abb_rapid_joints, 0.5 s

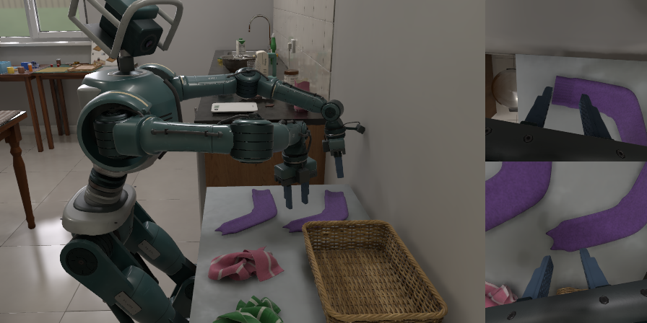R joints 93 22 -104 92 89 -73 -44, 481 -50 850, 7 4 -100, 90 42 9, 41. L joints 93 18 -115 47 111 -64 16, 653 174 846, 15 -10 -98, -16 -98 8, 41. Torso joints 338. Base. Camera 318 -1151 1395, 1 93 -36, 100 -1 -1
T_ROB_R: MoveAbsJ [93.4,21.8,-104.5,92.2,89.4,-72.9,-44.4], vmax, fine, tool0;
T_ROB_R: g_MoveTo 41.1;
T_ROB_L: MoveAbsJ [93.5,17.7,-115.4,47.0,111.3,-64.3,16.3], vmax, fine, tool0;
T_ROB_L: g_MoveTo 41.0;
Set_torso [338.5];
Set_base [0.0,0.0,0.0];

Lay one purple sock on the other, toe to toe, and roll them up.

T_ROB_R: MoveAbsJ [90.6,21.3,-105.7,92.0,86.6,-70.9,-43.2], vmax, fine, tool0;
T_ROB_L: MoveAbsJ [90.6,17.3,-115.0,45.3,110.9,-63.5,15.3], vmax, fine, tool0;
Set_base [-0.2,0.2,0.0];
